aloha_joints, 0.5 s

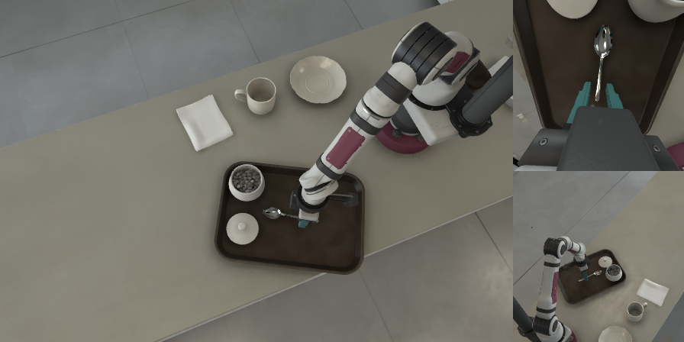R joints -21 41 108 -9 35 43, 363 138 28, 0 0 -100, -50 -86 0, 28. Camera 563 330 967, -14 -34 -93, -93 37 0
[-0.366, 0.716, 1.893, -0.164, 0.614, 0.744, 0.35]

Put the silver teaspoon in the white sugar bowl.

[-0.366, 0.746, 1.892, -0.155, 0.579, 0.754, 0.35]
